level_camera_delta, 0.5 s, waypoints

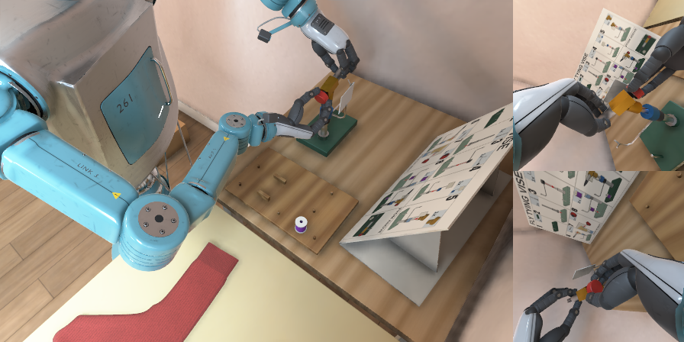R 108 550 614, 63 -29 72, 57 80 -17, 22, tips 15 27 124, 24 64 125, 7 65 125. L 157 517 675, 38 92 10, -69 21 70, 12, tips 16 -32 124, 25 -59 126, 6 -59 125. Base. Camera 1507, -5 79 60, 100 7 0

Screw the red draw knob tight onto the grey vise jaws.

R499501501574465588485t503515496i499493498m499492497 L500501500500500500488t505482494i498509497m499508496
